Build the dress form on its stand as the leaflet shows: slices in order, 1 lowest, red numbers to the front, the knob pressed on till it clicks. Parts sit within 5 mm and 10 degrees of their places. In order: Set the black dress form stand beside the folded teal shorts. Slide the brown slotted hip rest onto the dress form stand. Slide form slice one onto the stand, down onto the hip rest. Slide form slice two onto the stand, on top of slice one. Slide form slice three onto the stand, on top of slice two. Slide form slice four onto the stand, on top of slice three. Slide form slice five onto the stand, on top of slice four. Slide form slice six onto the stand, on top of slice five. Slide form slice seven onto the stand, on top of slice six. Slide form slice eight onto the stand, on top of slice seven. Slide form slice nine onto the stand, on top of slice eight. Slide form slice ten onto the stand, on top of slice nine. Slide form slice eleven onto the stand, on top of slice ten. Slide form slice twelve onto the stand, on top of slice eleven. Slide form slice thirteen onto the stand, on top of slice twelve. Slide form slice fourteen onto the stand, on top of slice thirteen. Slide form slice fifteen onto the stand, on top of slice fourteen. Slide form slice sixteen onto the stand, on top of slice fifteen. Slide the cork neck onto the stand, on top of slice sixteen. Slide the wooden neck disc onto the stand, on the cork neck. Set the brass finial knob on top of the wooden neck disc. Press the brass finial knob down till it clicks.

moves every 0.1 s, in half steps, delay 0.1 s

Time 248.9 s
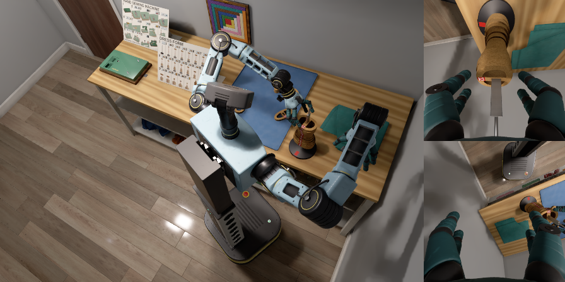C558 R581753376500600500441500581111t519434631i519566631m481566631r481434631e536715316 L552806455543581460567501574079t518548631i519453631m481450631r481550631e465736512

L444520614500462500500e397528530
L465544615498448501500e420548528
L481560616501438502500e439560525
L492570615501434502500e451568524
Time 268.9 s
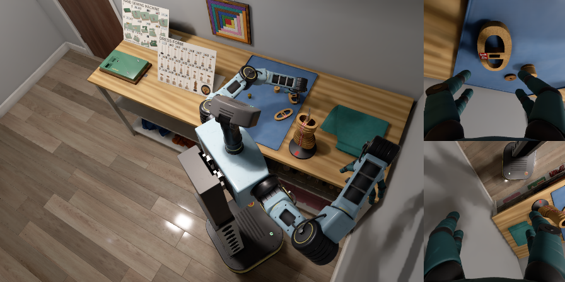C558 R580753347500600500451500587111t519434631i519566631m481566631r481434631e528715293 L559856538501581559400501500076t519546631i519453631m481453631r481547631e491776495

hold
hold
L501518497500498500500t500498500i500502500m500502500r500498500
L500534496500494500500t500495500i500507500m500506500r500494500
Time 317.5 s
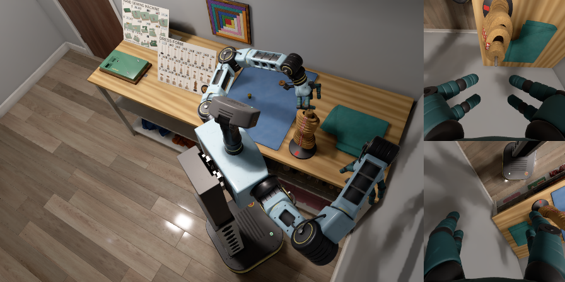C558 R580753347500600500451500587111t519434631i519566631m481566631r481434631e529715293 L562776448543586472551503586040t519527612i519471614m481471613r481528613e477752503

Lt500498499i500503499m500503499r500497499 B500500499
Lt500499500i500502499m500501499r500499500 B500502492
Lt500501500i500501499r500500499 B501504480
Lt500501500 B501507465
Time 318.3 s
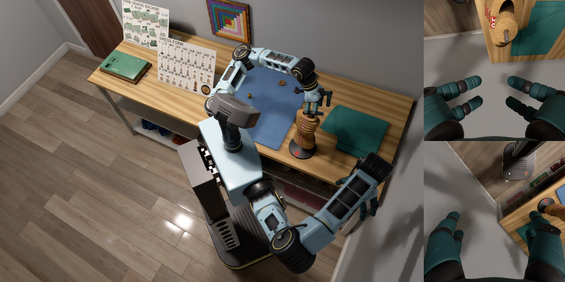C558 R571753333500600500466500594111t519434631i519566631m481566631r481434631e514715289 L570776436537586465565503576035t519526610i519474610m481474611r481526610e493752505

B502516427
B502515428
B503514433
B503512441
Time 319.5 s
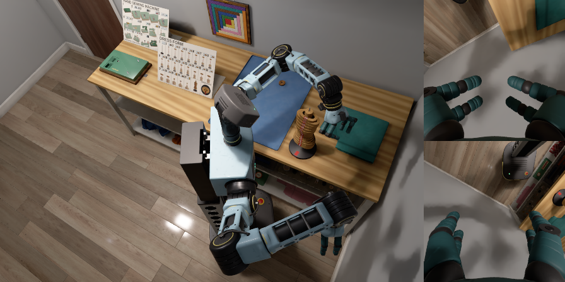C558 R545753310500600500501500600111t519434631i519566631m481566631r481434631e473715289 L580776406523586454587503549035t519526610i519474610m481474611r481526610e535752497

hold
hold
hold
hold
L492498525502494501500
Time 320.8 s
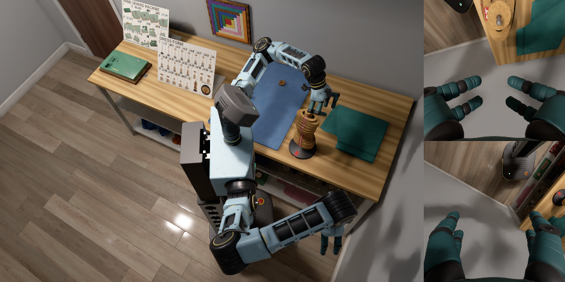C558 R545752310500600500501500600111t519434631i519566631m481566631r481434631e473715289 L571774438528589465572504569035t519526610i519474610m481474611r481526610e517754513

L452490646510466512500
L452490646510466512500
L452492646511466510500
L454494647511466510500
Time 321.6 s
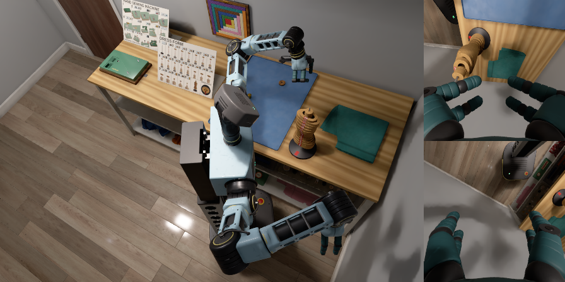C558 R545752310500600500501500600111t519434631i519566631m481566631r481434631e474715289 L558773485528595484541503591035t519526610i519474610m481474611r481526610e486760524

Re501502503 L471572627504464513500e429524498
L478592614504464513500e437520497
Re500498500 L483608604504464513500e443516493
L485618596503466513500
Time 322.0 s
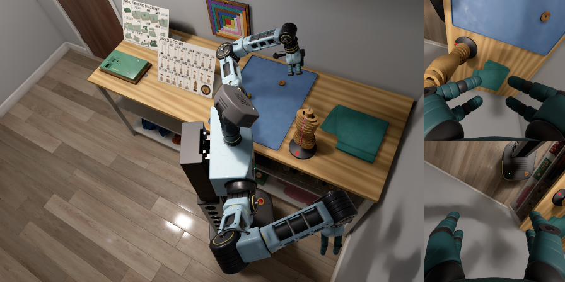C558 R545752310500600500501500600111t519434631i519566631m481566631r481434631e474715290 L554785505524597490523504597035t519526610i519474610m481474611r481526610e474764523

L487622592503466513500
L488622590503468513500
L488622590504468511500
L488622590504468511500
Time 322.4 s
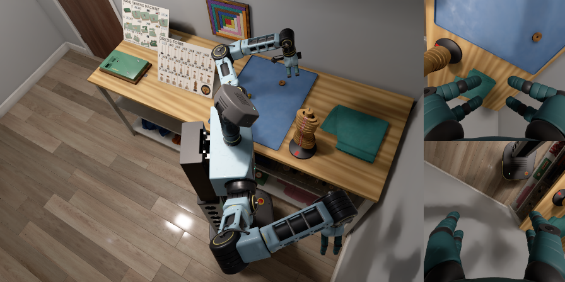C558 R545752310500600500501500600111t519434631i519566631m481566631r481434631e474715289 L552804519518598494504505600035t519526610i519474610m481474611r481526610e467765522

Re500498500 L489624593504466511500e506502501
L489624593503466513500e519504503
L490624591502468510500e531506505
L488624590504468511500
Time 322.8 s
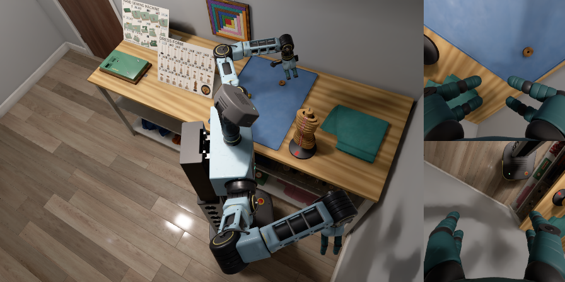C558 R545752310500600500501500600111t519434631i519566631m481566631r481434631e474715289 L551824534513599497486504599035t519526610i519474610m481474611r481526610e468765522

L488624590504468511500
L488622590504468511500
L490622591504468511500
L489616588504468511500
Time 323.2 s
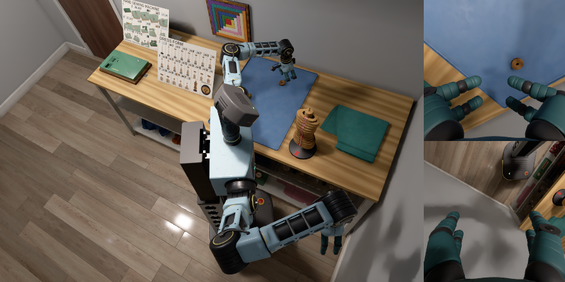C558 R545752310500600500501500600111t519434631i519566631m481566631r481434631e474715289 L549844548507600499469503595035t519526610i519474610m481474611r481526610e475765524

L489608584502470510500
L488588568503476508500
L491564554502482505500
L493536532504488502500
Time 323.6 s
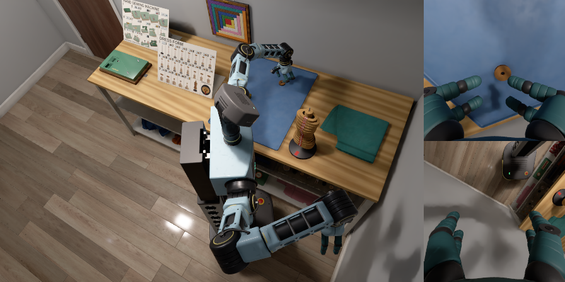C558 R545752310500600500501500600111t519434631i519566631m481566631r481434631e474715289 L547861561501600499454502589035t519526610i519474610m481474611r481526610e490768523

hold
L497506505
hold
hold
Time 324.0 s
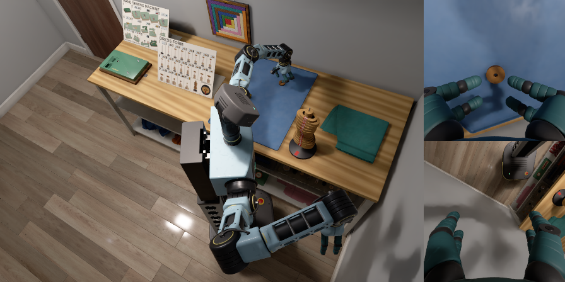C558 R545752310500600500501500600111t519434631i519566631m481566631r481434631e474715289 L547864564500600500451500587035t519526610i519474610m481474611r481526610e495770522

hold
L496514500
L492530498499500502500
L492544498
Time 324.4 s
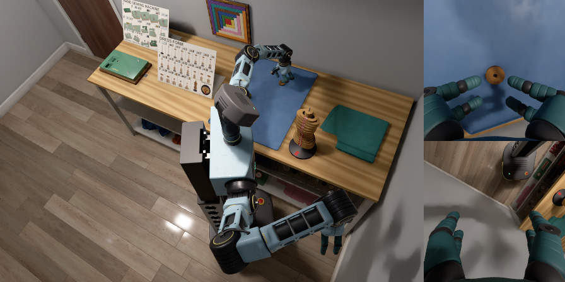C558 R545752310500600500501500600111t519434631i519566631m481566631r481434631e474715289 L546865564500600500451500587035t519526610i519474610m481474611r481526610e495770522

L494550499
L496548498
L496540498
L496526498
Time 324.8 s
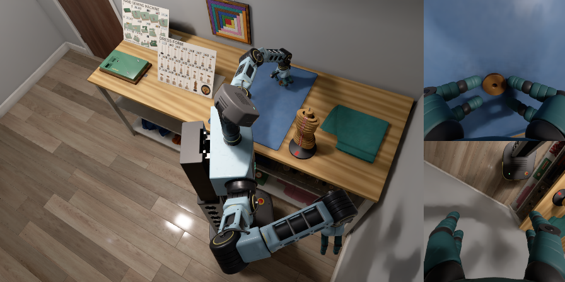C558 R545752310500600500501500600111t519434631i519566631m481566631r481434631e474715289 L546873564499600499451500587035t519526610i519474610m481474611r481526610e500774520

hold
L498504499
hold
hold
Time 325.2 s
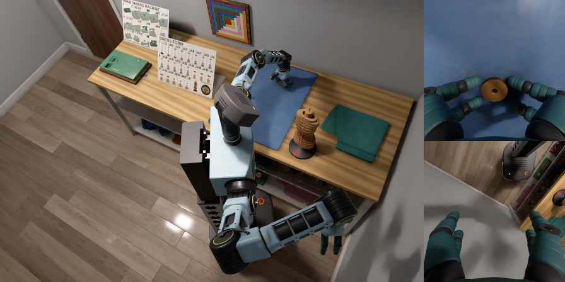C558 R545752310500600500501500600111t519434631i519566631m481566631r481434631e474715289 L546876564500600499451500587035t519526610i519474610m481474610r481526610e502776519

hold
Lt500489499i500510499m500510499r500489499
Lm500511499
Lt500492499i500509499r500489499
Lt500495500i500506500m500506500r500495500
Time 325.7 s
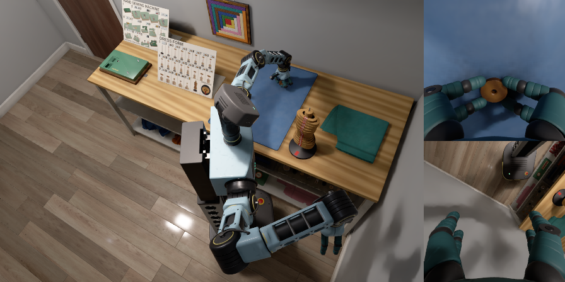C558 R545752310500600500501500600111t519434631i519566631m481566631r481434631e474715289 L546876564500600500451500587019t519517609i519482610m481482610r481517609e502777519

Lt500499499i500502498m500502498r500498498
Lt500496497i500506496m500506496r500495496
Lt500494495i500509493m500509493r500491493
Li500509493m500509493
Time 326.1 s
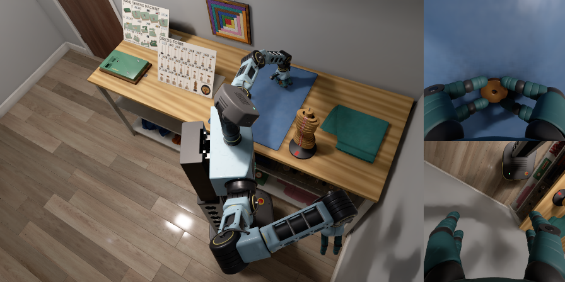C558 R545752310500600500501500600111t519434631i519566631m481566631r481434631e474715289 L546876564500600500451500587015t519515609i519484609m481484609r481516609e502777519

Lm500508494
Li500508495m500508495
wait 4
L497496496
hold
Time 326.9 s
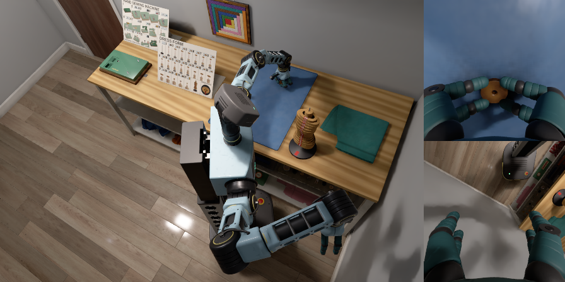C558 R545752310500600500501500600111t519434631i519566631m481566631r481434631e474715289 L546876564500600500451500587014t519515608i519485608m481485608r481515608e502777519

hold
L499498497
hold
hold
L498474499
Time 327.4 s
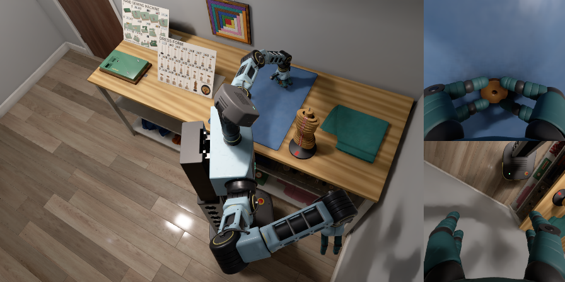C558 R545752310500600500501500600111t519434631i519566631m481566631r481434631e474715289 L546876564500600500451500587014t519515608i519485608m481485608r481515608e502776520

L497446496
L499416484500504500500
L501396467500510500500
L504390439500518500500
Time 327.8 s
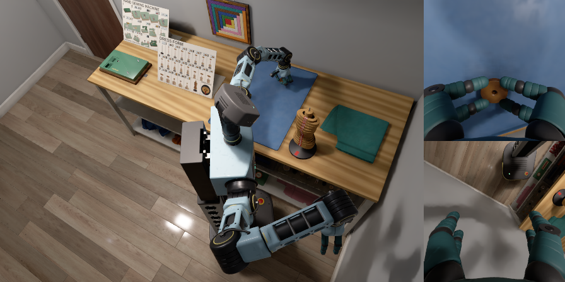C558 R545752310500600500501500600111t519434631i519566631m481566631r481434631e474715289 L546867563499600500452500588014t519515608i519485608m481485608r481515608e497772521

L509388417500524500500
L510390402501526498500
L511392395501528498500e430488500
L510392393500530500500e443494498
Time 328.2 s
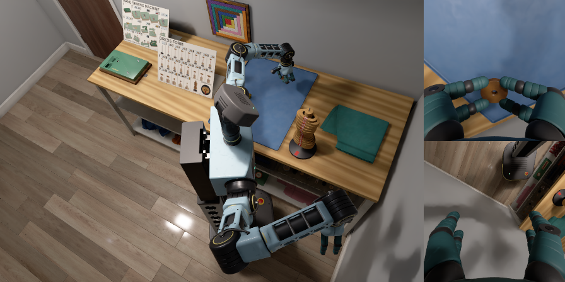C558 R545752310500600500501500600111t519434631i519566631m481566631r481434631e474715289 L547850550500600500463500593014t519515608i519485608m481485608r481515608e483766524

L510394393499530502500e459500497
L510394393499530502500
L509394390499530502500
L509396390499530502500
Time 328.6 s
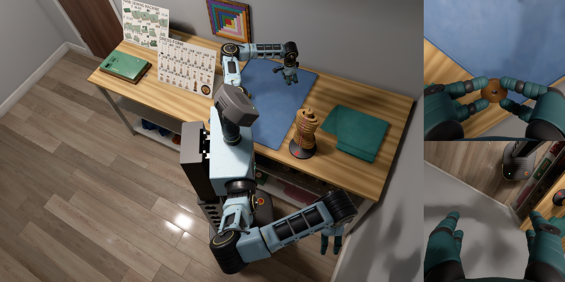C558 R545752310500600500501500600111t519434631i519566631m481566631r481434631e474715289 L550833533500600501478499598014t519515608i519485608m481485608r481515608e475765524

L509396390499532502500
L509396390497532501500
L509396390497532501500
L509396390497530501500
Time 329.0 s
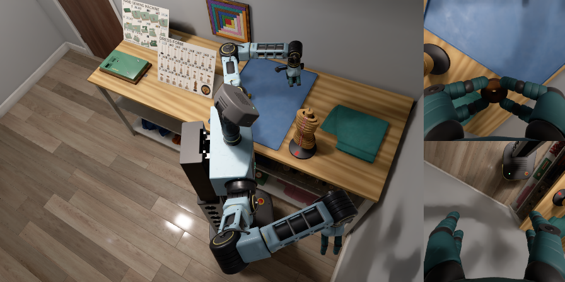C558 R545752310500600500501500600111t519434631i519566631m481566631r481434631e474715289 L552817516500600501495499600014t519515608i519485608m481485608r481515608e475765524

L509396390499530502500
L509396390499530502500
L509394390499532502500
L509394390499532502500
